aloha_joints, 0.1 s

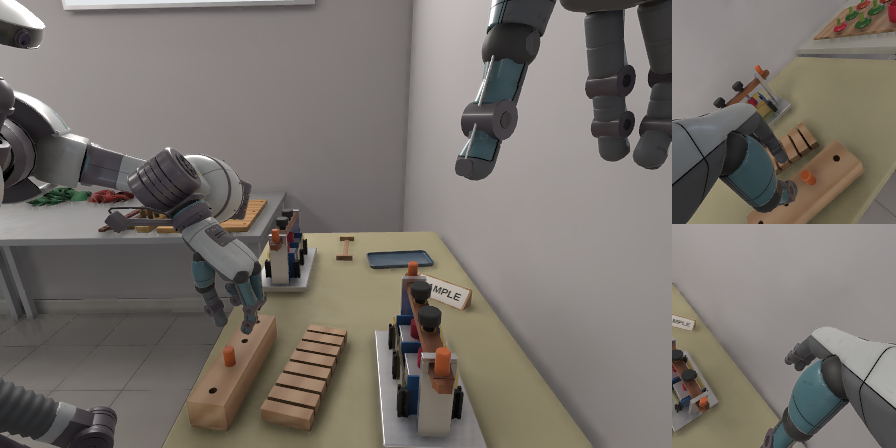R joints 23 110 19 91 105 -64 8, 679 -611 430, 0 0 -100, 100 0 0, 119, tips 21 -14 152, 30 130 154, 6 130 155. L joints 97 8 -78 125 42 -94 62, 471 -249 124, 0 0 -100, -74 67 0, 15, tips 21 -33 153, 23 -84 155, 9 -54 92. Torso joints 404. Base. Camera 446 -784 461, 35 88 -32, 93 -37 -2
[1.696, 0.147, -1.361, 2.181, 0.724, -1.637, 1.086, 0.13, 0.021, -0.033, 0.153, 0.023, -0.084, 0.155, 0.009, -0.054, 0.092, 0.406, 1.922, 0.332, 1.591, 1.841, -1.124, 0.145, 1.00, 0.021, -0.014, 0.152, 0.030, 0.130, 0.154, 0.006, 0.130, 0.155, 0.404, 0.000, 0.000, 0.000]

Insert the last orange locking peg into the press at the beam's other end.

[1.693, 0.144, -1.365, 2.180, 0.719, -1.636, 1.088, 0.13, 0.021, -0.034, 0.153, 0.023, -0.084, 0.155, 0.009, -0.054, 0.092, 0.405, 1.922, 0.332, 1.591, 1.841, -1.124, 0.145, 1.00, 0.021, -0.014, 0.152, 0.030, 0.130, 0.154, 0.006, 0.130, 0.155, 0.404, 0.000, 0.000, 0.000]
